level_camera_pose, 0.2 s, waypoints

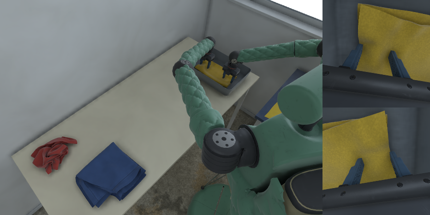R 489 1192 1129, -1 100 0, 71 1 -71, 58. L 336 1192 1282, 0 100 -1, 71 -1 -71, 58. Base. Camera 1219, 0 81 59, 100 1 0
R622798532499600500571501429058 L584798571500600499571499429058 B500500500

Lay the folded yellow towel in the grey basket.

R622796532500600500571500429058 L584796571500600500571500429058
